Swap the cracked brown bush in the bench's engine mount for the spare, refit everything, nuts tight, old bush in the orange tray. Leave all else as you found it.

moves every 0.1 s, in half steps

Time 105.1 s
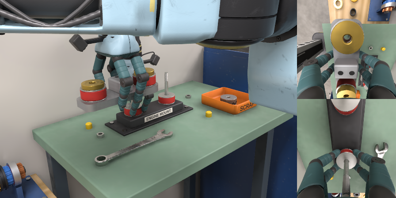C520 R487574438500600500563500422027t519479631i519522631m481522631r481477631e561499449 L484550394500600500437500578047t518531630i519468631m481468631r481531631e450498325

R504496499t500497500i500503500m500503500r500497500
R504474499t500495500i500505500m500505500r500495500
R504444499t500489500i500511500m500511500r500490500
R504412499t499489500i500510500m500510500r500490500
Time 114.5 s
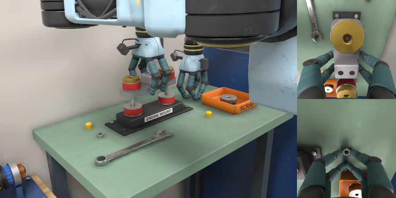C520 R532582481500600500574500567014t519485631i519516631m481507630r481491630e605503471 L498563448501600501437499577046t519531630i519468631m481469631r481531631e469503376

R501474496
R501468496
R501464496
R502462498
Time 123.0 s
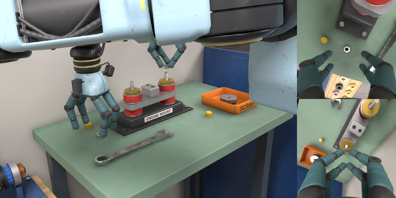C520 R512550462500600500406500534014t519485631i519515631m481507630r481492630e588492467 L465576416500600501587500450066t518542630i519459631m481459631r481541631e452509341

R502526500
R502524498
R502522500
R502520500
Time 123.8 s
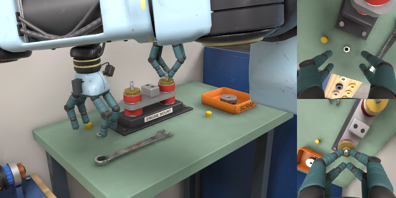C520 R512557462500600500406500534012t519486630i519514631m481507630r481492630e588495467 L465576416500600501587500450066t518542630i519459631m481459631r481541631e452509341

hold
Rt500501500
R504502497502502500500t500502499i500495498m500497499r500503499
R506502497502522500500t500505499i500492497m500494498r500506498e498492498
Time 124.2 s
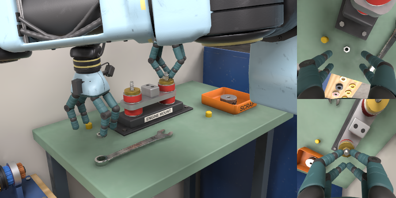C520 R512558462500600500407500536013t519485631i519515631m481506630r481492630e588495467 L465576416500600501587500450066t518542630i519459631m481459631r481541631e452509342

R509500495500546500500
R513500492500582500500r500506498
R516500488500608500500t500505498
R516500484500626500500
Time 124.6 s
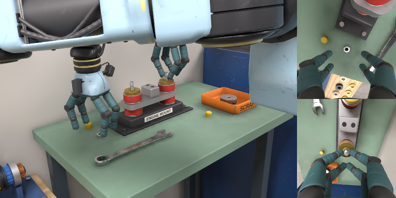C520 R514558460500600500436500577012t519486631i519514631m481506630r481493630e590493467 L465576416500600501587500450066t518542630i519459631m481459631r481541631e452509341

R511500480500632500500
R507502479500632500500e498490498
R505502479500632500500e493488497
R499500478500632500500e491488495
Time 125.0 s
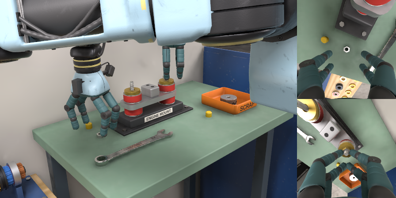C520 R515558457500600500514500599012t518486630i519514631m481506630r481493630e590492467 L465576416500600501587500450066t518542630i519459631m481459631r481541631e452509341

R495500480500632500500e487490494
R491500481500630500500
R488500484500630500500
R486500488500632500500
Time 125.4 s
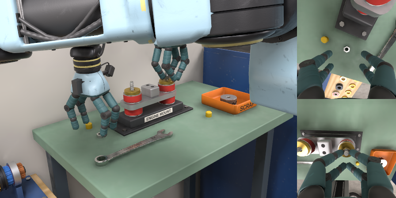C520 R513558453500600500582500558012t518486630i519514631m481506630r481493630e588490466 L465576416500600501587500450066t518542630i519459631m481459631r481541631e452509341

R482502490500632500500
R481502495500632500500
R482500499500632500500e478492489
R482500505500632500500e478492489
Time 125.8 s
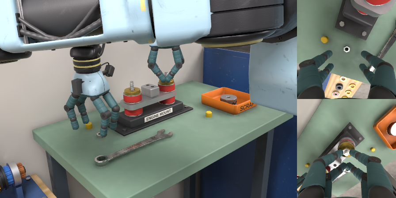C520 R509558453500600500598500479012t518486630i519514631m481506630r481493630e584489465 L465576416500600501587500450066t518542630i519459631m481459631r481541631e452509341

R483500509500632500500e480490489
R486500512500632502500e482492490
R488500516500630502500e487492492
R492500517500630502500
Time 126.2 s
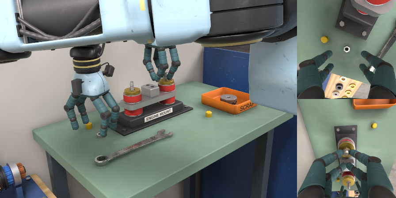C520 R506558455500600500551500414012t518486630i519514631m481506630r481493630e581487463 L464576416500600501587500450066t518542630i519459631m481459631r481541631e452509341

R495502519500632500500
R501502520500632500500
R505500521500632500500
R509500519500630502500
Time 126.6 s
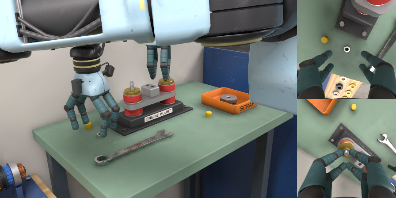C520 R506558459500600500472500404012t518486630i519515631m481506630r481493630e580485462 L464576416500600501587500450066t518542630i519459631m481459631r481541631e452509341

R513500518500630502500
R516500516500630500500e506484497
R518500514500624500500
R513500508500586500500
